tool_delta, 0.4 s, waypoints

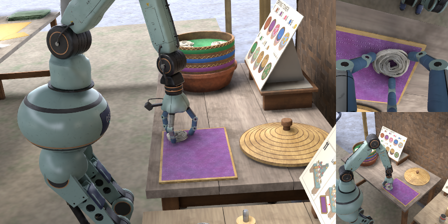R -21 668 1413, 0 100 0, 33 0 94, 74, tips 0 -45 146, 39 22 146, -39 22 146. Base. Camera 690, -3 38 92, 100 8 0

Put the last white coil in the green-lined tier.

R500500494500500500483t500513498i483491497m516491497
